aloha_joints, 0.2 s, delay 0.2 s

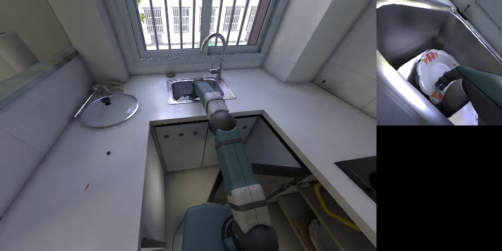R joints -16 60 39 55 0, 766 223 694, -18 -5 -98, 94 27 -19, 46, tips 15 16 124, 24 77 125, 6 78 125. Torso joints 319. Base. Head 6 46. Camera 20 181 1272, 69 7 -72, 10 -100 0
[-0.285, 1.046, 0.688, 0.955, 0.005, 0.48, 0.015, 0.016, 0.124, 0.024, 0.077, 0.125, 0.006, 0.078, 0.125, 0.319, 0.000, 0.000, 0.000, 0.099, 0.800]

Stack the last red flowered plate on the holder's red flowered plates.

[-0.286, 1.042, 0.733, 0.881, 0.005, 0.48, 0.015, 0.016, 0.124, 0.024, 0.077, 0.125, 0.006, 0.078, 0.125, 0.319, 0.000, 0.000, 0.000, 0.097, 0.800]
